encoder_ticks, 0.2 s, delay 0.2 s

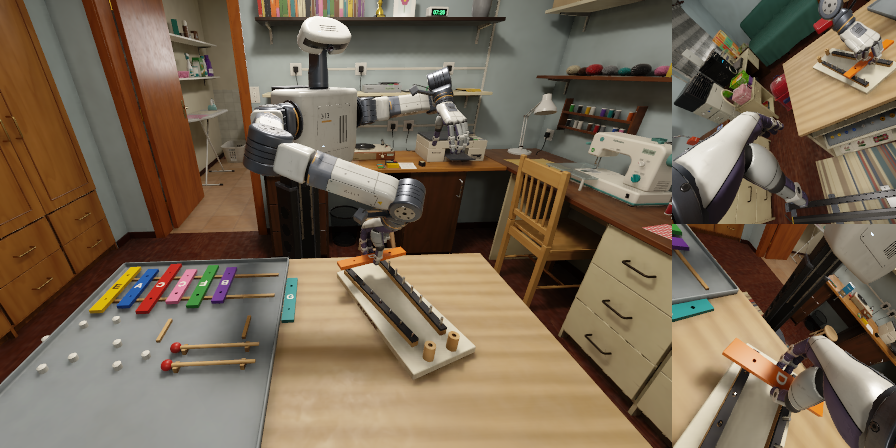R joints 90 37 -107 74 125 -94 -125, 510 -223 93, 1 -1 -100, -93 36 -1, 25, tips 16 26 125, 24 67 126, 6 66 125, -11 43 56, -22 42 51. L joints 99 68 -76 129 -94 74 -144, 451 201 308, 0 0 -100, -88 48 0, 96, tips 15 12 123, 21 -106 124, 4 -106 125, -13 -107 122, -28 -104 102. Torso joints 709. Base. Camera 935 -762 533, -65 62 -45, 69 72 -1
3068,2466,826,2894,3466,979,622,25,16,26,125,24,67,126,6,66,125,-11,43,56,-22,42,51,3172,2818,1183,3519,973,2895,408,96,15,12,123,21,-106,124,4,-106,125,-13,-107,122,-28,-104,102,709,0,0,2048

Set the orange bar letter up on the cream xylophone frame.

3058,2450,810,2878,3463,994,600,11,17,38,122,23,61,124,6,60,123,-10,42,56,-22,42,51,3172,2819,1183,3520,973,2894,408,96,15,12,123,21,-106,124,4,-106,125,-13,-107,122,-28,-104,102,709,0,0,2048
